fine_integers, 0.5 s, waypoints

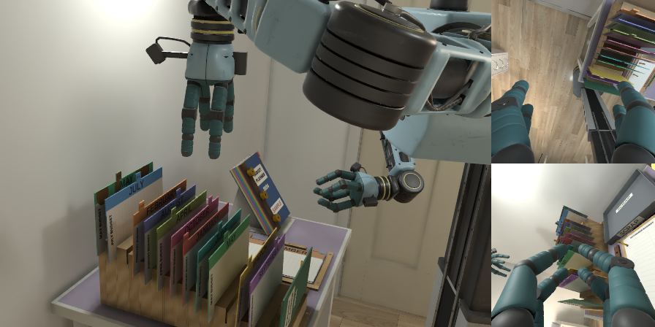R 206 -217 213, 96 29 -4, 8 -38 -92, 13, tips 19 -14 131, 19 15 132, -19 15 131, -19 -15 131. L 415 217 461, 0 0 -100, 0 -100 0, 112, tips 19 66 131, 19 -66 131, -19 -66 131, -19 66 131. Base. Camera 301 895 663, 8 -94 -33, -99 -11 6
20550,-21653,21315,-16030,7567,-12662,1287,1898,-1413,13120,1857,1494,13161,-1857,1452,13100,-1857,-1457,13144,41539,21747,46117,-31401,2,29,11170,1857,6611,13104,1857,-6614,13101,-1857,-6614,13101,-1857,6613,13101,0,0,0

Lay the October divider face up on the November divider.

29184,-19830,34807,-16891,-392,-13509,1268,1897,-1409,13122,1857,1545,13081,-1857,1446,13107,-1857,-1449,13148,41523,21720,46136,-31406,2,16,11170,1857,6611,13103,1857,-6614,13101,-1857,-6614,13101,-1857,6615,13100,-7,1,1
